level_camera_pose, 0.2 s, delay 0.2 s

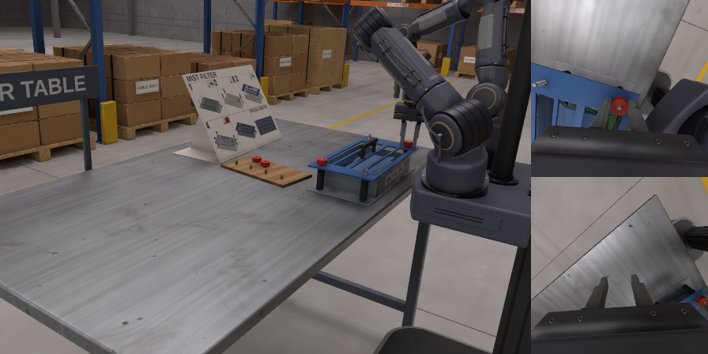R 512 298 1830, 0 100 0, 39 0 -92, 39. L 479 398 1551, 0 100 1, 94 1 -35, 27. Base. Camera 491, 2 33 94, 100 -5 0
R628575707500600500539500408039 L620600638500600501594501465027 B500500500

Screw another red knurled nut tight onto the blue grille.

L620599638500600501592501461042
